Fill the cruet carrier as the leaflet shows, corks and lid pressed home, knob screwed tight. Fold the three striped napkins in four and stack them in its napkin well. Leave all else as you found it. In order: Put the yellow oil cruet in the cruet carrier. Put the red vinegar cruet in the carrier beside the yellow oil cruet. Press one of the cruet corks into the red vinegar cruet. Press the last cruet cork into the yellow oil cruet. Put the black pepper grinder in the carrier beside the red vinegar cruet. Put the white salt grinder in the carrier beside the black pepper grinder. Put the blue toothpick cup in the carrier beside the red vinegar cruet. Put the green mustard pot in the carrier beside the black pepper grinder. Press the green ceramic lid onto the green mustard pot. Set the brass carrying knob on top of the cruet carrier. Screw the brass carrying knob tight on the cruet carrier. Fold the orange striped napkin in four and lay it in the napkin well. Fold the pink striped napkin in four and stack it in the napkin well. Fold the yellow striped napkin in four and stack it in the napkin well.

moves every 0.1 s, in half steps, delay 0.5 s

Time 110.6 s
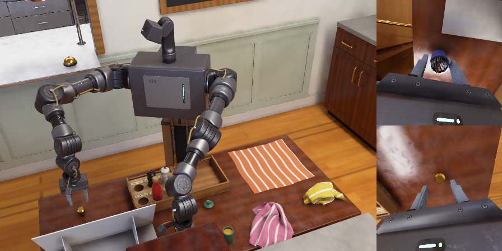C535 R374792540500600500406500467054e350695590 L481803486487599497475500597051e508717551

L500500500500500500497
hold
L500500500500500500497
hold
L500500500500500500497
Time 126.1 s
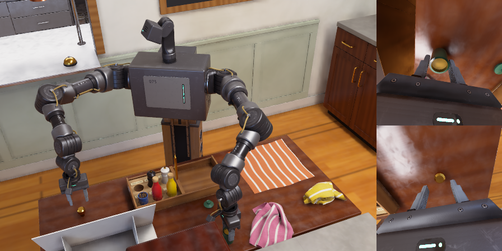C535 R374792540500600500406500467054e350695590 L528804502500600500466500594043e556706550

hold
L498488501
L497476503
L497452503e510462505
L495434504e505450506
L493418504
L488418505
L478428508
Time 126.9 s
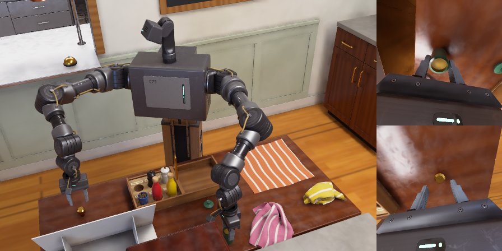C535 R374792540500600500406500467054e350695590 L528802503500600500466500594043e557705550

L466446516
L446466523
L430480528
L421490530
L419494532
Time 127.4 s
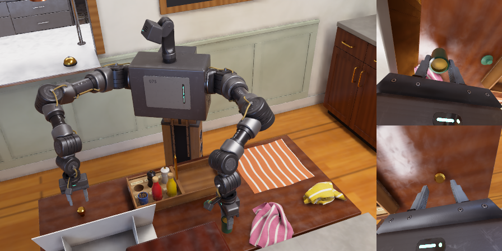C535 R374792540500600500406500467054e351695590 L526785504500600500466500594043e558693552

L421496533e458492494
L422496532
L421494530
L419494532
L419494532
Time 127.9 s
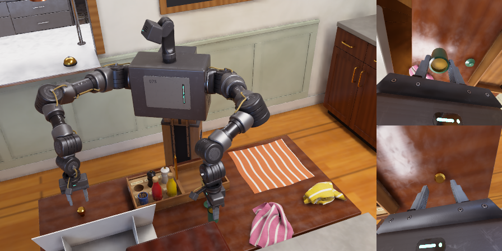C535 R374792540500600500406500467054e351695590 L510780510500600500466500594043e551690551

L421494533
L421494533
L421494533e440494501
L419494532e437494503
L419494532e433488507
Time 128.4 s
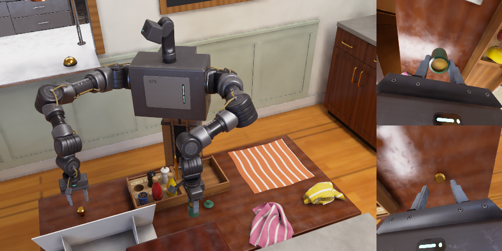C535 R374792540500600500406500467054e351695590 L491779518500600500466500594043e539690549

L419496532e431484511
L421496530e429488513
L421496530e431494514
L420498529
L421498530
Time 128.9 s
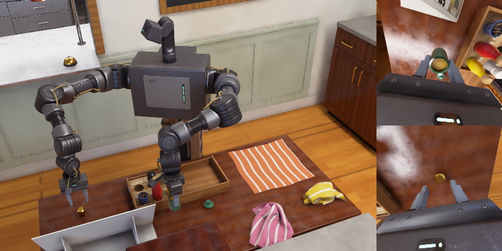C535 R374793540500600500406500467054e351695590 L472778526500600500466500594043e525689550

L423500534
L433498544
L444500555
L458498567
L468500577
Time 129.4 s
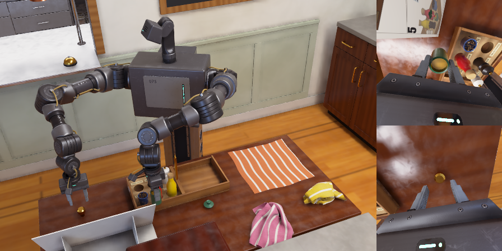C535 R374792540500600500406500467054e351695590 L453777533500600500466500594043e507688554

L472498579e484494509
L472500581e478494511
L472498581e473490515
L472500581e467484520
L474504572e469488519
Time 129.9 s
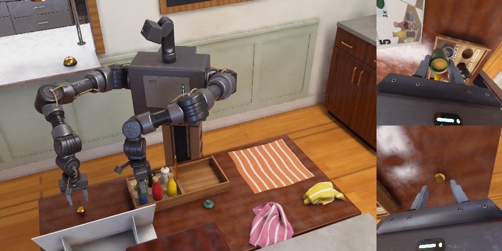C535 R374792540500600500406500467054e351695590 L440777547500600500466500594043e498689557

L480512559e473496515
L488526539
L496538520
L498544507
L498544501
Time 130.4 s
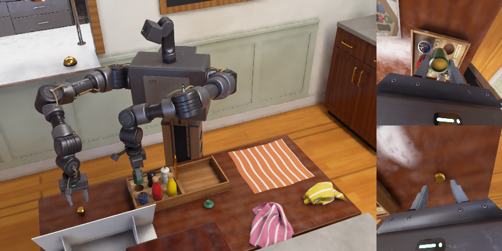C535 R374792540500600500406500467054e351695590 L434778566500600500466500594043e491686561

L500534500
L501522502
L501510502
hold
L502500499
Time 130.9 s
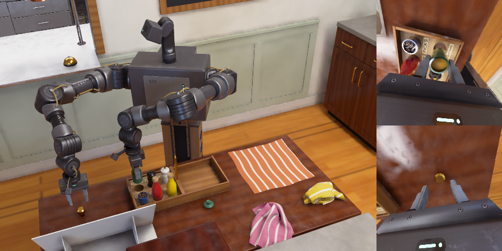C535 R374793540500600500406500467054e350695590 L432786571500600500466500594043e487692562

hold
hold
L500500500
L500504500
L498506501
L500510503
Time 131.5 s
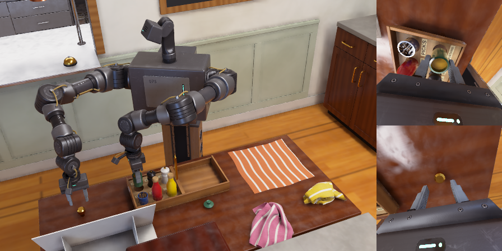C535 R374792540500600500406500467054e350695590 L432790571500600500466500594043e487694561

L500510503
L500512503
L498510501
L498510501
L500510500
L500512500
